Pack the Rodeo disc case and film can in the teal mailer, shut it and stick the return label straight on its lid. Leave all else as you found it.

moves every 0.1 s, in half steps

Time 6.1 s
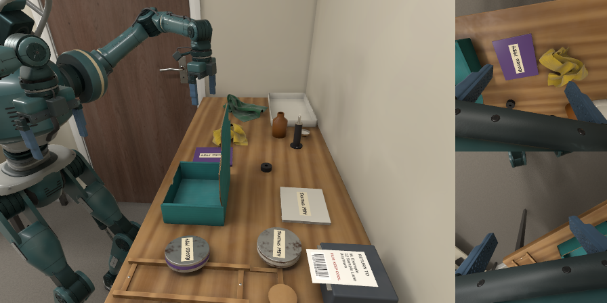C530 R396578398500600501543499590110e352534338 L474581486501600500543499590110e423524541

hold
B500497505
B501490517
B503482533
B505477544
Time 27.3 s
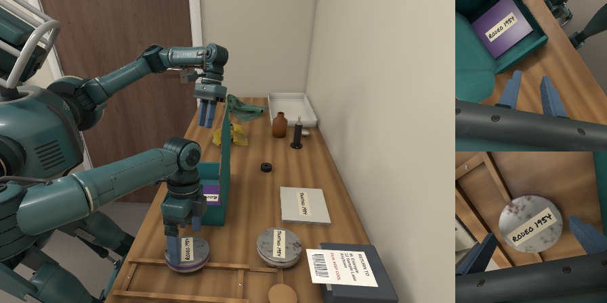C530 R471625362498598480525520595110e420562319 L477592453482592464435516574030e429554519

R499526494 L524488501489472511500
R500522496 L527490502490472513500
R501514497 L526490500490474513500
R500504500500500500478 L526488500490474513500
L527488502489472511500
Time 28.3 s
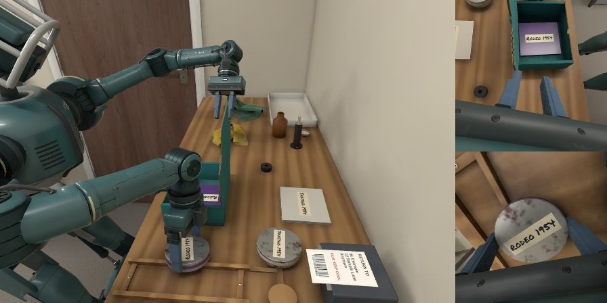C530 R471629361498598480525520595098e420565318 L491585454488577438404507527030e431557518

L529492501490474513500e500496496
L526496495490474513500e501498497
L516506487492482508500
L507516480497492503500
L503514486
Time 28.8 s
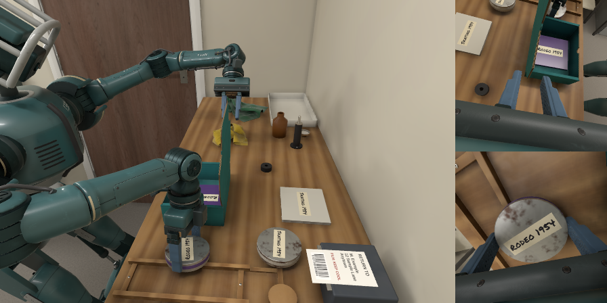C530 R471629361498598480525520595098e420565318 L497586452494572431400500509030e431558517

hold
hold
hold
R499472498
R500444500504500498500
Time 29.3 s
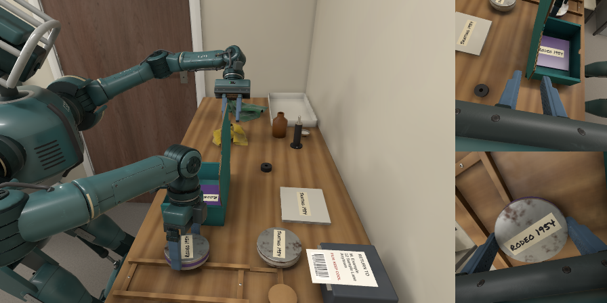C530 R471625361498598481525519595098e420564318 L497587451494572431400500509030e432558517

R501426506516506497500 L497500499
R499422518525510498500
R501436548524512496500 L500500500
R503460577518514497500e513482525
R505482598508514499500e530482550
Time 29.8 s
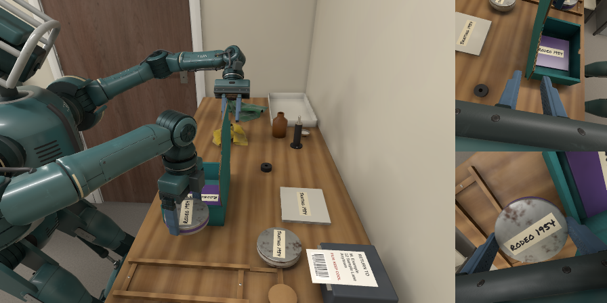C530 R471610373500600499535501594098e418558318 L497587451494572431400500509030e432559517

R506496606502512499500e542490569
R505504609502512499500e540492572
R504504607502512499500
R505502602500512500500
R505502598500510500500
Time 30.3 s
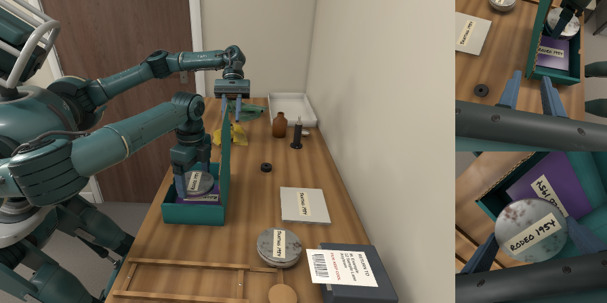C530 R473610403499600499546501589098e429556339 L497587451494572431400500509030e432559517

R504502576500508500500
R502500549502506499500
R501500523
hold
hold
hold
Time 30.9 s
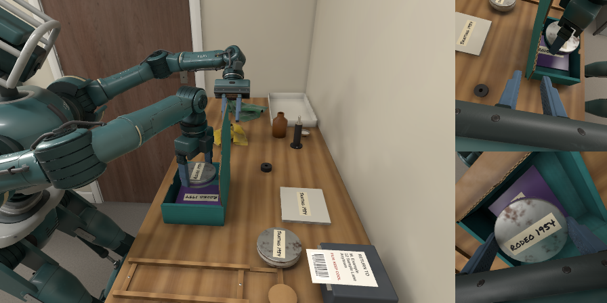C530 R473611412500600500549500587098e432557349 L497587451494572431400500509030e432559517

R500520500
R502542499
R502556499
R502558499499500498500
R500548500
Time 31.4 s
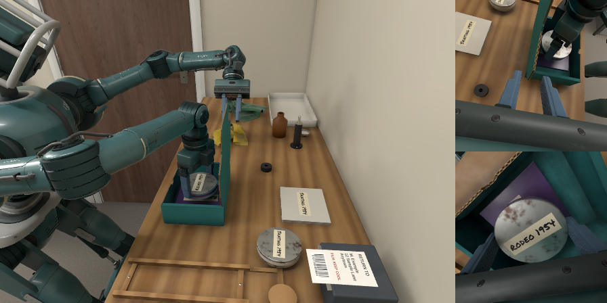C530 R473622412500600500549500587098e433562349 L497587451494572431400500509030e432559517

R500534500
R500524500
R500518500
R500510500
hold
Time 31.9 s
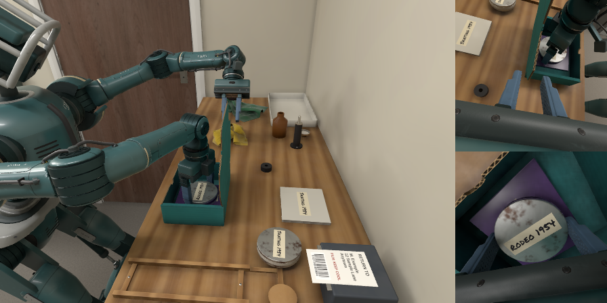C530 R473628412500600499549500587098e434565349 L497587451494572431400500509030e432559517

hold
R500500500
hold
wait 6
R500500500500500500512
hold
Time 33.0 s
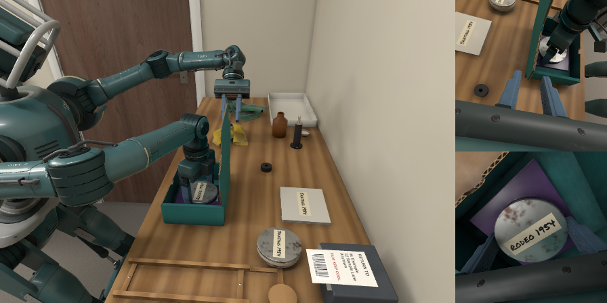C530 R473628412500600499549501587103e434565349 L497587451494572431400500509030e432559517

hold
hold
R500494500
R500472500
R497446499503502501460
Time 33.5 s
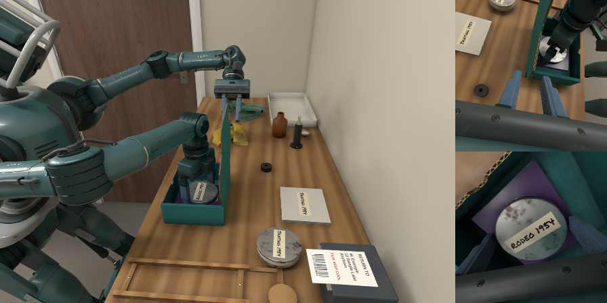C530 R473626412500600499549501587110e434564349 L497587451494572431400500509030e432559517

R497422493505504502460
R497410482506508504460
R494422461511518506460
R492444445517526510460
R493458438520528511460
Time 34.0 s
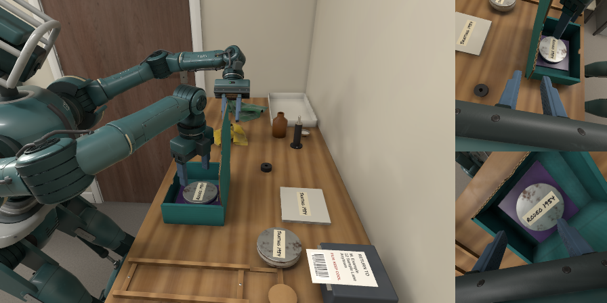C530 R472606404496600509560495580072e429557339 L497587451494572431400500509030e432559517

R495462437520528511460
R495464437520528511468
R495466437520530511500
R496466439518530512500e466500445
R496466441518528512500e466498451
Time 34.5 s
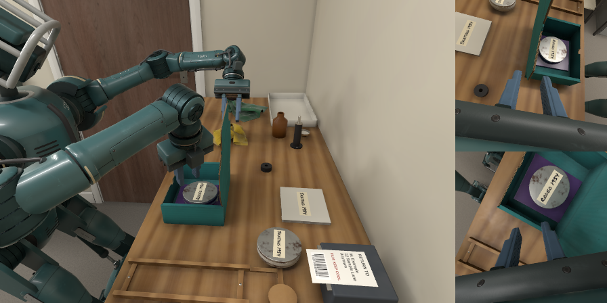C530 R471595387491595530581489558031e420558321 L497587451494572431400500509030e432559517

R503468446519528509500
R511472454520530511500
R519478464520530511500
R528484473520528511500
R533488481517528510500
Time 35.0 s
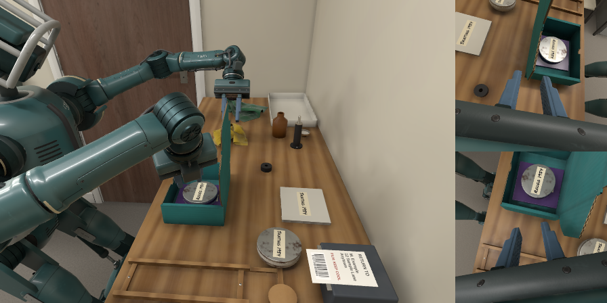C530 R475588375493587549594489531031e415560313 L497587451494572431400500509030e432559517

R538492486517530510500
R540492487520530511500
R541492489520530511500
R541494489519528509500
R538496492518526507500
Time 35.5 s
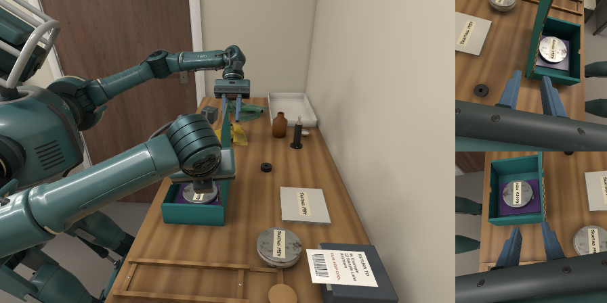C530 R486586371501576565600497502031e416564313 L497587451494572431400500509030e432559517

R528506503513520505500
R516516513506510504500
R507512510
R502502504500502500500
hold
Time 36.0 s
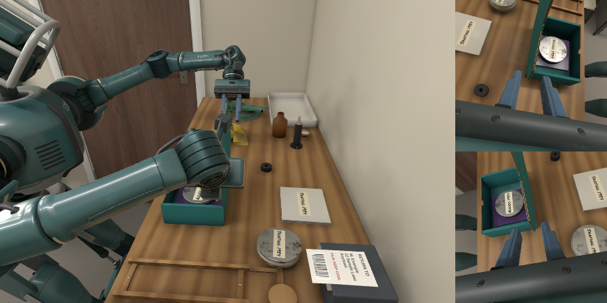C530 R490588373505572569600500492031e417566313 L497587451494572431400500509030e432559517

R500500500
R501504502 L499502498
R501514513 L498514490500498500500
R502524521 L498526479
R504530529 L497534473
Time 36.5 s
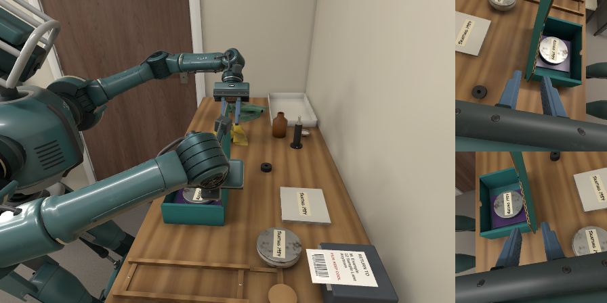C530 R490591375506572569600500492031e417567314 L496589449494572431400500508030e432560518

R504532529 L496536471500498500500
R502528525 L497530477
R501520517 L497520484
R501508508 L499510492
hold
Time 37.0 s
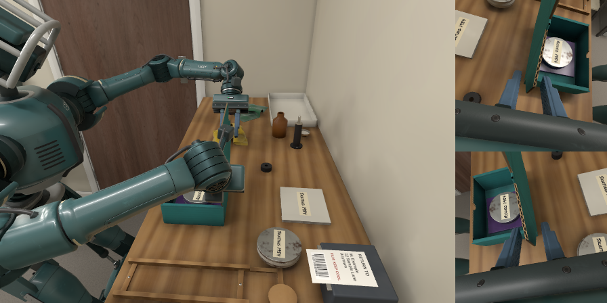C530 R491597381506572569600500492031e419570315 L496596443495572431400500507030e433562517

R500500500500500500495 L500500500498500501495
hold
R500500500500500500495 L500500500500500500500
L500498500500500500495
R500500500500500500495
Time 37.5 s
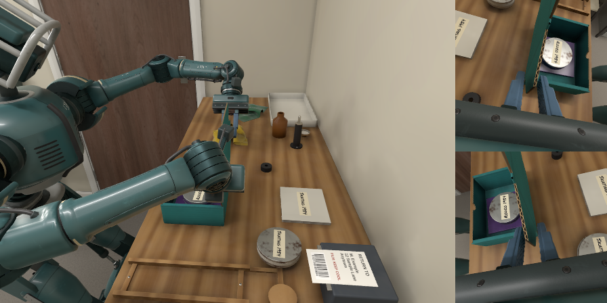C530 R491597381506572569600500492021e419570315 L496596443495572430400500507020e433562517

L500500500500500500495
R500500500500500500495
L500500500500500500495
R500500500500500500497
L500500500500500500497
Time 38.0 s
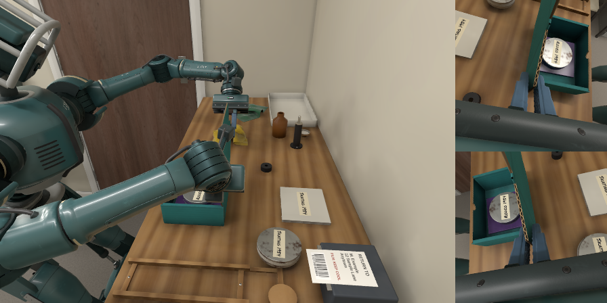C530 R491597381506572569600500492005e419570315 L496596443495572430400500507010e433562517

R499500498500500500497
L500500500500500500497
hold
R500500500
hold
R498500501500508500505e489490489 L496500500500494500500
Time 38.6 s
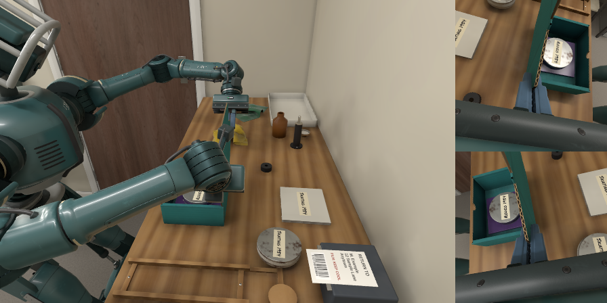C530 R491597381506572569600500492002e419570315 L496596443495572430400500507002e433562517

R494500502500518500500 L493500499500482500505
R491500504499528498500 L490500498500472500500
R490500507499534498500 L490500496500468500500
R490500507500536500500 L490500496500466500500
R490500507500536500500 L489500494500464500500
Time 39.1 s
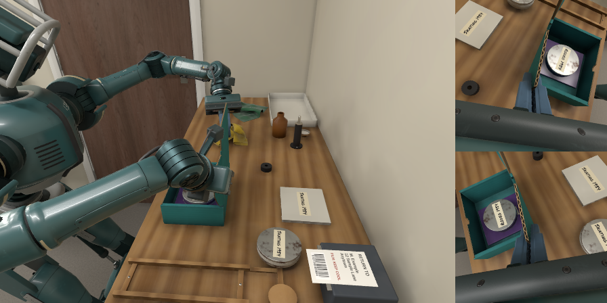C530 R488597381524571566594499466002e411567307 L493596443514571431402501482002e426560526

R490500507499536498500 L487502495500462500500e468470522
R490502507499536498500 L487502495500464500500e471464514
R491502508500536500500 L490502496500464500500
R492502508500536500500 L491502493500464500500
R493502509499536498500 L491502493500464500500
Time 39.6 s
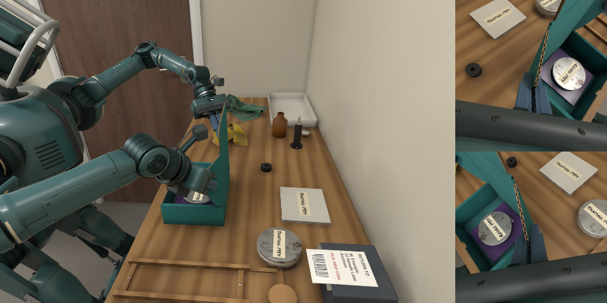C530 R486597383546571554577498436002e404562303 L490596442538570439414502449002e418551530

R493502509499538498500 L490504491500464500500e487458486
R492502512501536497500 L490504491500464500500e494470485
R494502511501536497500 L490504491500464500500e503484486
R494502511501536497500 L490504491500464500500e510494487
R493502509501536497500 L492504491500464500500e514492481
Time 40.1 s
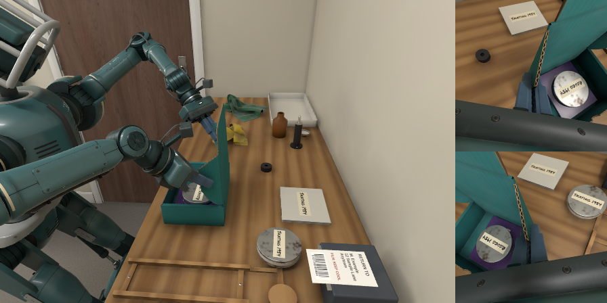C530 R483597385564568535550497413002e404555305 L488596440558568455437503422002e417543527

R493502509501536497500 L492506491500464500500
R494502511502536495500e523480529 L493506490497464499500
R494502511502536495500e526478535 L494506492497464497500
R495502513502536495500 L494506492497464497500
R494504511502534495500 L492508492497464497500
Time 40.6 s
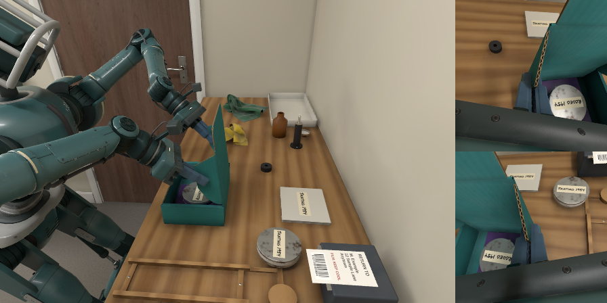C530 R481597388575565512517498402002e410550313 L485597438573564476467502406002e421540519

R494504511503534492500 L492510491498464494500
R490506513503534488500 L490510491496466491500
R488508512504530483500 L488512492494468487500e525492446
R487512510501522478500 L485516496494476481500e524498450
R483516507499514472500 L482522499495484474500e526508459
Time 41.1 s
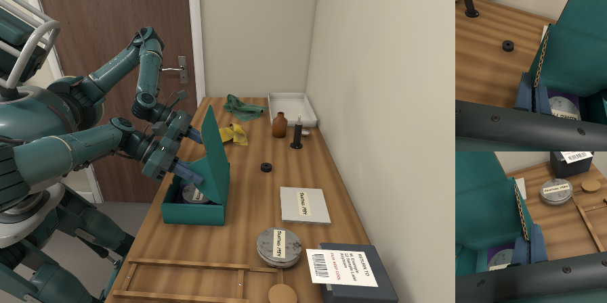C530 R478599390585552491488501401002e419549324 L482598436585552496496499400002e428538505

R481520506497508468500 L481524502496492469500e527518462
R480522504497504468500 L481526502497496468500e531528461
R482522503497500467500 L482526503497498468500e531532456
R484524503495500467500e528522540 L484528503497498468500e530528444
R486524504497500473500e524500557 L487526501497498473500e526526443
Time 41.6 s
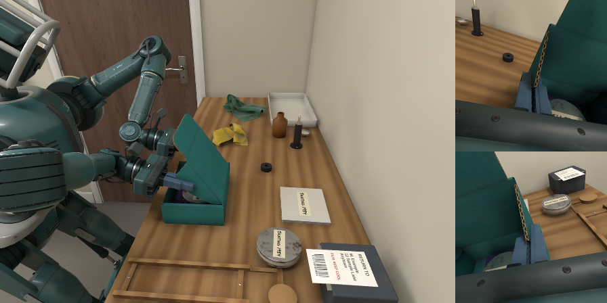C530 R473605391597521487486504401003e426555334 L476604436598521497498496400002e436544493

R488518503498500479500e515470570 L490520502498498481500e519524457
R494510502498500490500e506468554 L494512501500500489500
R498504501e500482526
L500504500
hold
